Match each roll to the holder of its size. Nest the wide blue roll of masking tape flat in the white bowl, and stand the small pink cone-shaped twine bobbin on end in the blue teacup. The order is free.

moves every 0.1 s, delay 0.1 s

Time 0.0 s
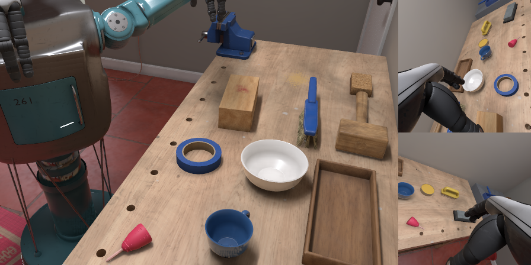C536 R432559377500600500545500411096t515488623i521606624m504606625e355543400 L501570470500600500455500589096t515512623i521394624m504394625e496571545

hold
L501502499
L505508497501500501500
L511520492502501503500
L517534486503502504500e516525489
L518547479504503505500e520533483
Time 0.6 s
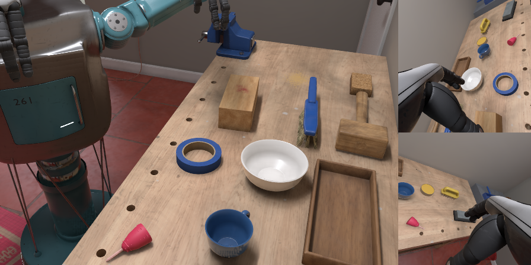C536 R432559377500600500545500411096t515488623i521606624m504606625e355543400 L504576468497600501456497590096t515512623i521394624m504394625e499574544

L514556471505506505500e522538475
L506561464506509504500e521540468
Re501500500 L496563460507511502500e519540463
L487560459506513500500e515538459
L479551460505514498500e511532460
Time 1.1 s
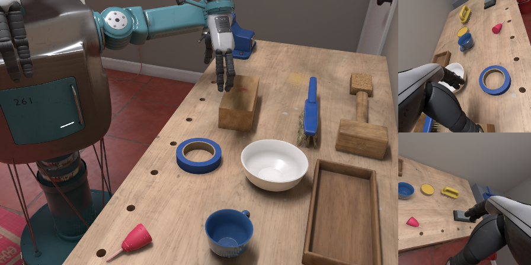C536 R432559377500600500545500411096t515488623i521606624m504606625e355543400 L508607451491599513470484594096t515512623i521394624m504394625e509593530

L476542466504513498500e506525463
L478530473503511498500e504517472
L484520483502508498500
L492510492
hold
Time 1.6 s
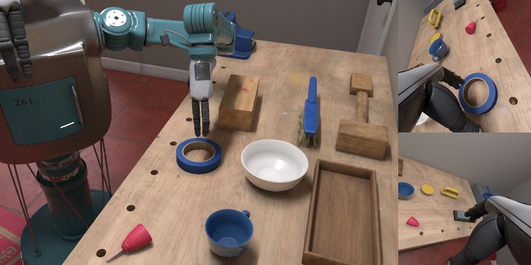C536 R432559377500600500545500411096t515488623i521606624m504606625e356543400 L498624437497598521488479597096t515512623i521394624m504394625e513606512

L500500500
hold
hold
L500505500t500495501i500505501m500506500
L500511501t500489501i500511501m500511500
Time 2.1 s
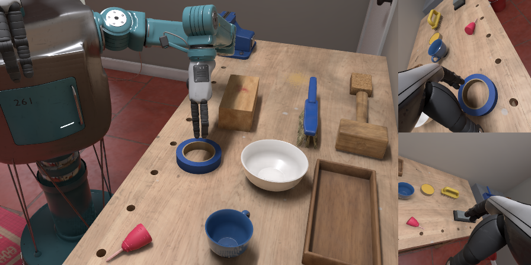C536 R432559377500600500545500411096t515488623i521606624m504606625e356543400 L498625436498598521488479597096t515512623i521394624m504394625e513606511

L500514500t500489501i500512501m500512500
L500514500t500487500i500512500m500512500
L500513500t500488500i500511500m500512500
L500513500t500488500i500511500m500512500
L500513500t500487500i500511500m500512500
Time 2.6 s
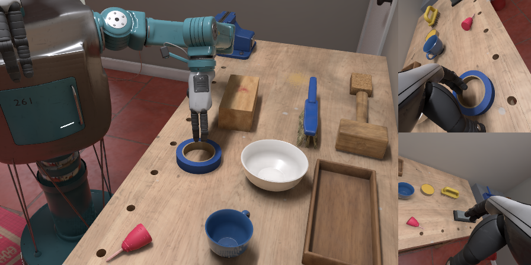C536 R432559377500600500545500411096t515488623i521606624m504606625e356543400 L498631436498598521488479597070t515496624i521411626m504410625e513607515

L500512500t500488500i500512500m500512500
L500507500t500490500i500512500m500512500
L500502500t500492500i500505500m500505500
Lt500498500i500504500m500505500
Lt500497500m500502500
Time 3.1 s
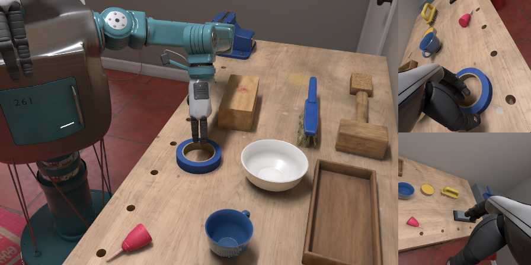C536 R432559377500600500545500411096t515488623i521606624m504606625e356543400 L498636436498598521488479597037t515480624i521428626m504427625e512607516

L500501500t500498499i500504499
L500509500t500499500i500501500
L500516501t500499500
L500518501
L500516500
L500510500
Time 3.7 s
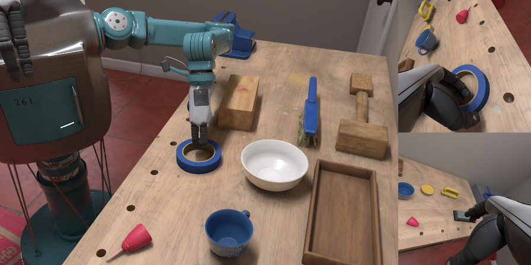C536 R432559377500600500545500411096t515488623i521606624m504606625e356543400 L498640437498598521488479597033t515477624i521430626m504429625e512607518

hold
hold
hold
Lt500495500i500506500m500505500
hold
Li500506500m500505500
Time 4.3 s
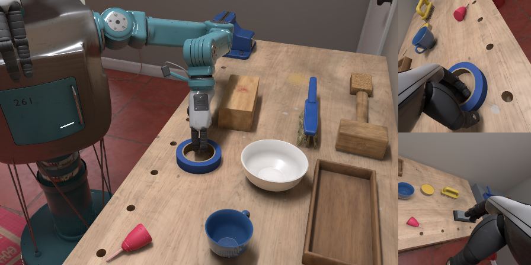C536 R432559377500600500545500411096t515488623i521606624m504606625e356543400 L498644437498598521488479597028t515475624i521432626m504432625e512607519

Lt500496500i500506500m500505500
Lt500496500i500506500m500505500
Lt500496500i500506500m500505500
Lt500496500i500507500m500505500
Lt500495498i500504498m500502499
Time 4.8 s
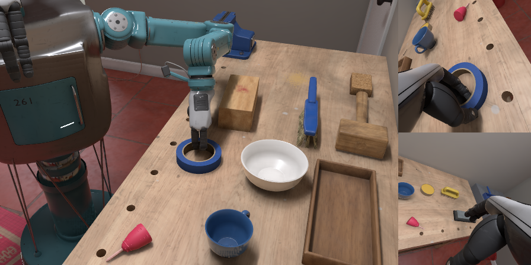C536 R432559377500600500545500411096t515488623i521606624m504606625e356543400 L498644437498598521488479597017t516470625i521440626m504438626e512607519

Lt501485495i499510496m500504498
Lt502475490i499514493m500506496
L500492500t502474490i499516493m500507496
L500479500499500500500i499516493m500508496
L505466498498498500500t502476491i499517493
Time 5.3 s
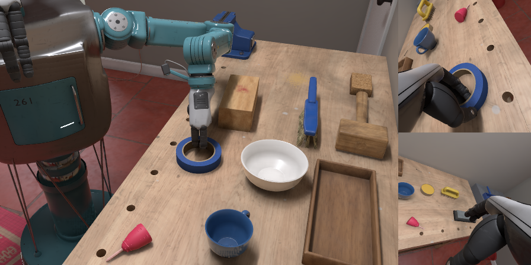C536 R432559377500600500545500411096t515488623i521606624m504606625e356543400 L498641437498598521488479597013t515468623i521441625m504439625e512607519

L513455494498497500500m500509496
L526458489497496500500
L540471483497495499500
L549484479497495499500
L553494476497495499500
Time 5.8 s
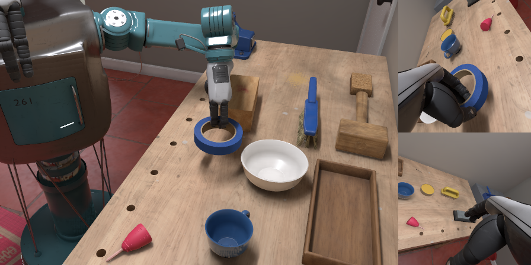C536 R432559377500600500545500411096t515488623i521606624m504606625e356543400 L508624432497599516482484597013t515467623i520441625m504439625e513607511

L553500477496495499500
L550502478496495498500
L541503482497496498500
L529506487497496498500
L517506493
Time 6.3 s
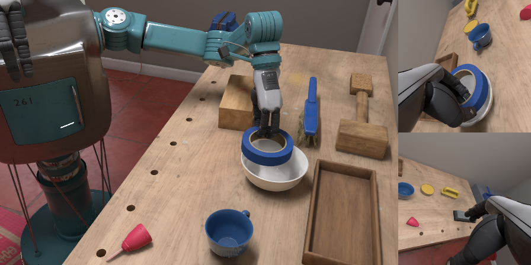C536 R432559377500600500545500411096t515488623i521606624m504606625e356543400 L536623420496599510474489596013t515467623i520441625m504439625e513608498

L507504498
L502501500499499499500
hold
hold
L500509500
